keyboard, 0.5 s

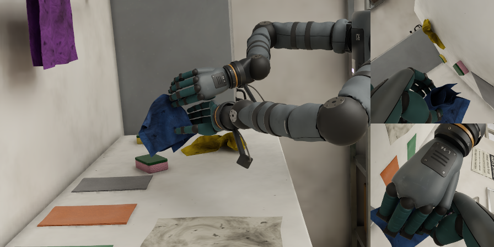R -37 180 1198, -90 29 33, -37 -7 -93, 0, tips 16 34 124, 21 49 125, 4 48 126, -13 47 122, -27 49 109. L -22 248 1188, -90 17 39, -41 -9 -91, 37, tips 15 -21 124, 21 -73 125, 4 -73 125, -12 -73 122, -28 -75 109. Camera 401, -2 19 98, 100 8 0

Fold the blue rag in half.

L> d16 r4 s13 z4 thumb 0 -3 0 index 0 2 0 middle 0 2 0 ring 0 2 0 little 0 1 0
